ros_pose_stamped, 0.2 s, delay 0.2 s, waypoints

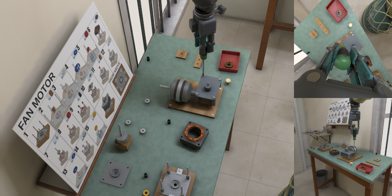R 682 -164 248, -1 -1 -100, -59 80 0, 31. Camera 446 786 1278, 27 -53 -80, -93 -34 -9
pose: {position: {x: 0.6818, y: -0.1636, z: 0.2478}, orientation: {x: 0.313, y: -0.950, z: 0.005, w: 0.007}}
gripper: {position: 0.0312}

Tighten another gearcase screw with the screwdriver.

pose: {position: {x: 0.6819, y: -0.1631, z: 0.2455}, orientation: {x: -0.097, y: -0.995, z: 0.006, w: 0.009}}
gripper: {position: 0.0200}
